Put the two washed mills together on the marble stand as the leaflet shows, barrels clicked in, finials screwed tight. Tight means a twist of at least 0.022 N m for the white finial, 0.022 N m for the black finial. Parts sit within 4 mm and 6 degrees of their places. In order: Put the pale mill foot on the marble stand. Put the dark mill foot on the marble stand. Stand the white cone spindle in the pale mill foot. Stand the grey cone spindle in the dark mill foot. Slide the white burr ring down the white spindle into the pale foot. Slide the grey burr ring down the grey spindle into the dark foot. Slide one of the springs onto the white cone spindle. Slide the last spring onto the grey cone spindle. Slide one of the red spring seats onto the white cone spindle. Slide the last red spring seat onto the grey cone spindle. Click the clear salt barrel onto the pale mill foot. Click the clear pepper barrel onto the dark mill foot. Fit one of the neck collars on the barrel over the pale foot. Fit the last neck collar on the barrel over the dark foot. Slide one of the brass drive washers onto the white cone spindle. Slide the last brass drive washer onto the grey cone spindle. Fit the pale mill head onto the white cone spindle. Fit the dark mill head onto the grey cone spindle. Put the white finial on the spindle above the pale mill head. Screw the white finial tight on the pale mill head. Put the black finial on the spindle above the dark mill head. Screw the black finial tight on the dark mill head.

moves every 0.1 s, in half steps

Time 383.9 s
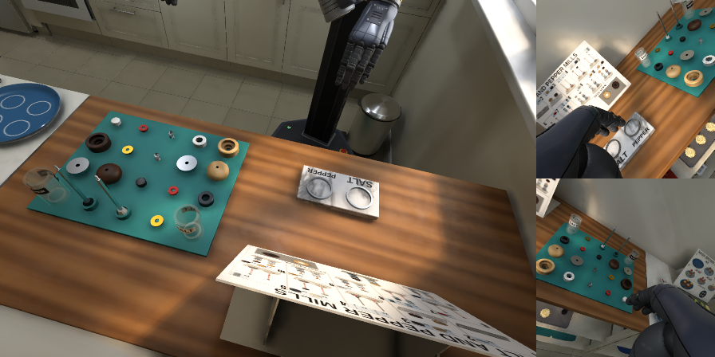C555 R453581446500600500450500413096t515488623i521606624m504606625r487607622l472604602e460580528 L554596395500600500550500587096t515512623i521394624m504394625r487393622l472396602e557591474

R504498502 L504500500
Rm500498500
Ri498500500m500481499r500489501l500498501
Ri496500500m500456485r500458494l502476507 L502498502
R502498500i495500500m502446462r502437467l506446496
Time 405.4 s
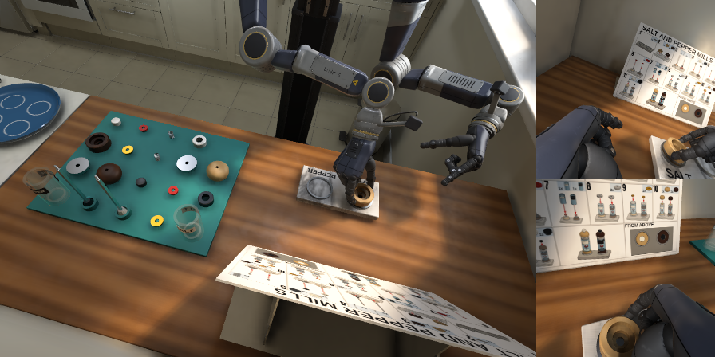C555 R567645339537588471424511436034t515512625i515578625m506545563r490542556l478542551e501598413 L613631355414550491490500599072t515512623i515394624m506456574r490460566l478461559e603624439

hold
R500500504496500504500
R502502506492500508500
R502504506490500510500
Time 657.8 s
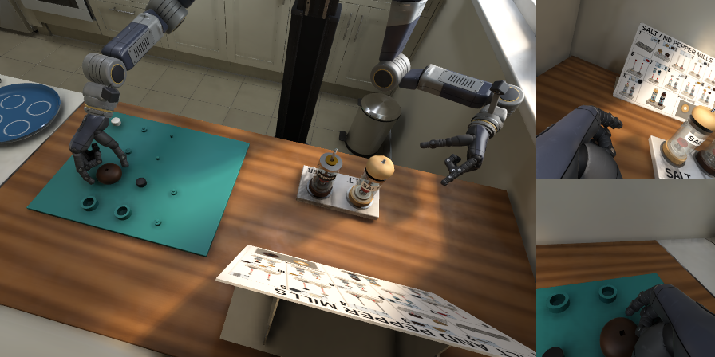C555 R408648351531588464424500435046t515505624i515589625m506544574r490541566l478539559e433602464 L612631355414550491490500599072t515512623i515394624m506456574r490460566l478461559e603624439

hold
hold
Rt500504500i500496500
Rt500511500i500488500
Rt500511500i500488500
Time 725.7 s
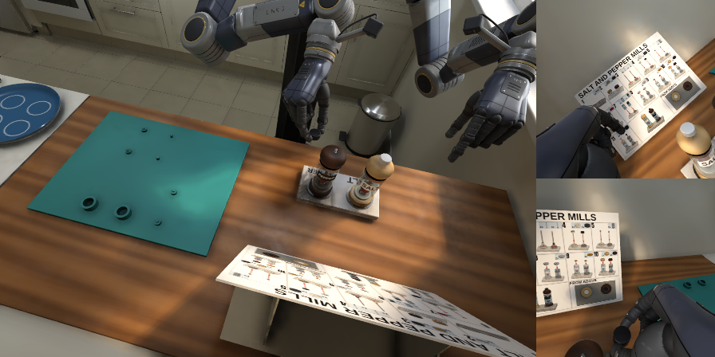C555 R530604350530588464424500436010t515530624i515564625m506545563r490543556l478542551e468592410 L594595338480597484544524587055t515501625i515406626m506457574r490460566l479461560e625610417

Re504498498
hold
hold
hold
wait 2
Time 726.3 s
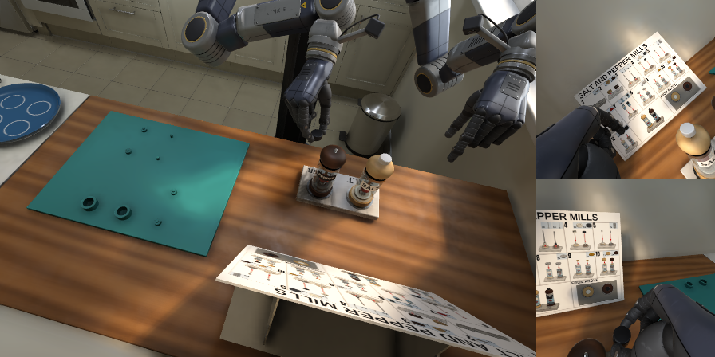C555 R531604349530588464424500435010t515530624i515564625m506545563r490543556l478542551e469592409 L594595338480597484544524587055t515501625i515406626m506457574r490460566l479461560e625610417

R498498504
R496498504
hold
hold
hold
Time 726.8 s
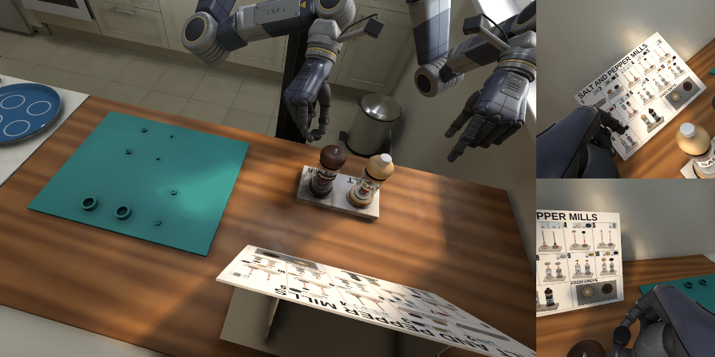C555 R530604350530588464424500435010t515530624i515564625m506545563r490543556l478542551e469592409 L594595338480597484544524587055t515501625i515406626m506457574r490460566l479461560e625610417

R514502498
R530504494
R540506492
R544506492
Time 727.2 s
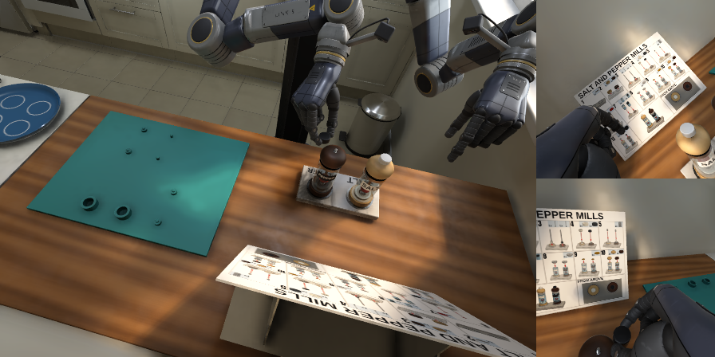C555 R536605348530588464424500435010t515530624i515564625m506545563r490543556l478542551e474591408 L594595338480597484544524587055t515501625i515406626m506457574r490460566l479461560e625610417

R538504492
R528504494
R514508498
R502510502e498500500
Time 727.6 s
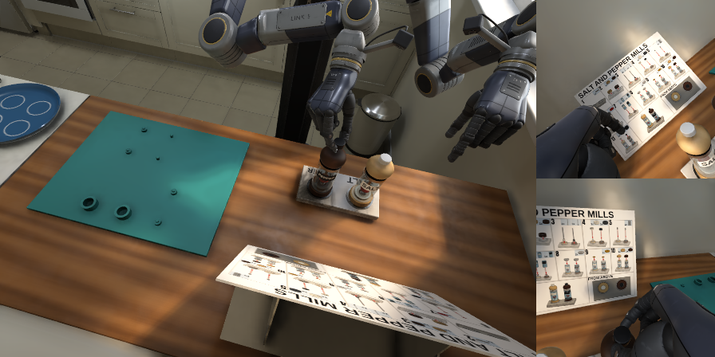C555 R543607346530588464424500435010t515530624i515564625m506545563r490543556l478542551e479590406 L594595338480597484544524587055t515501625i515406626m506457574r490460566l479461560e625610417

R496514504e494502502
R498512504
R498508502
hold
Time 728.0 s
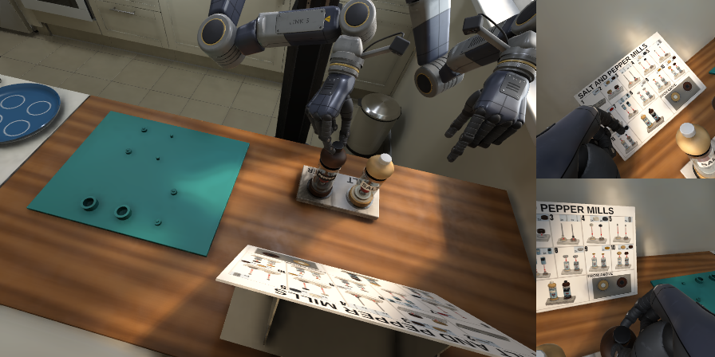C555 R543609347530588464424500436009t515530624i515564625m506545563r490543556l478542551e479591407 L594595338480597484544524587055t515501625i515406626m506457574r490460566l479461560e625610417

hold
hold
Rt501504499i501497499
Rt501500500i500499500
R500498504t500498500i500501500
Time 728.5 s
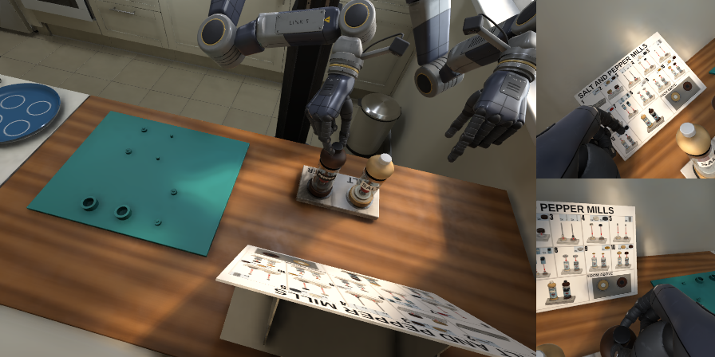C555 R543610346530588464424500435011t516529624i515565625m506545563r490543556l478542551e479591407 L594595338480597484544524587055t515501625i515406626m506457574r490460566l479461560e625610417

Rt500497500i500503500
Rt500496500i500504500
Rt500492500i500508500m500499503r500499502l500499501
Rt500484500i500516500m500499507r500497504l501497503
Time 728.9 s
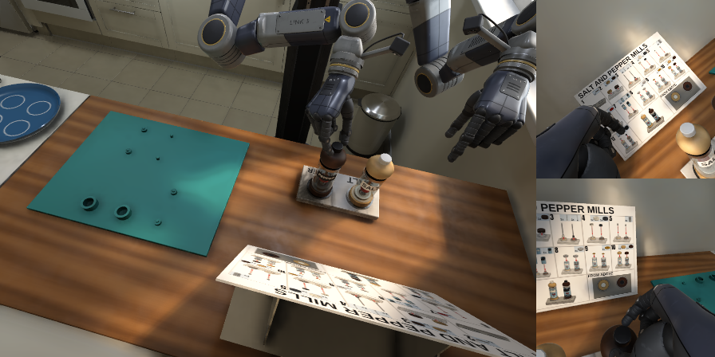C555 R543610347530588464424500435021t515522624i515572625m506544564r490542557l478541551e479591407 L594595338480597484544524587055t515501625i515406626m506457574r490460566l479461560e625610417

Rt500479501i500521501m500498507r500499505l500499504
Ri500515500m500500506r500499503l500499503
Rt500491500m500500505r500500502l501499505
Ri500502500r500500502
